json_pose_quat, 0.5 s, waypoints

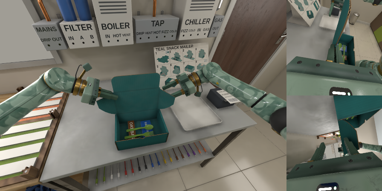R 560 -235 950, 12 87 -47, -99 13 -2, 61. L 554 11 984, -2 -86 -51, -100 2 1, 3. Base. Head -14 42. Camera 173 -21 1315, 72 -18 -67, -24 -97 0
{"right": {"position": [0.560, -0.235, 0.950], "rotation": [0.390, -0.570, 0.642, 0.334], "gripper": 0.061}, "left": {"position": [0.554, 0.011, 0.984], "rotation": [0.356, 0.609, -0.621, 0.342], "gripper": 0.003}, "base": [0.000, 0.000, 0.000], "head": [-0.243, 0.735]}

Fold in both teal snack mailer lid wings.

{"right": {"position": [0.554, -0.172, 0.950], "rotation": [0.370, -0.606, 0.608, 0.356], "gripper": 0.062}, "left": {"position": [0.556, 0.011, 0.983], "rotation": [0.353, 0.614, -0.615, 0.348], "gripper": 0.000}}
